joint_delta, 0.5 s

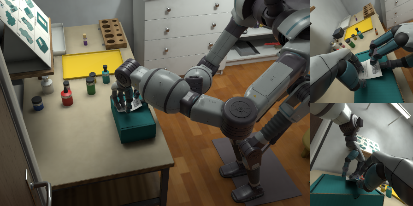R joints 46 13 -50 117 -55 -72 78, 712 33 924, 81 1 -58, 55 -33 76, 17, tips 22 40 153, 30 76 155, 5 77 155. L joints 103 35 -77 87 86 -68 -20, 790 62 911, -6 18 -98, -36 92 19, 33, tips 21 -33 153, 29 -86 155, 6 -85 156. Torso joints 430. Base. Camera 980 1175 1913, -21 -72 -66, -96 26 2

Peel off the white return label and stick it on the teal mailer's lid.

R493501497513496494495499t500500500i500501500m500501499 L494503493513491497511505t500500500i502490502m500501499 B500500500
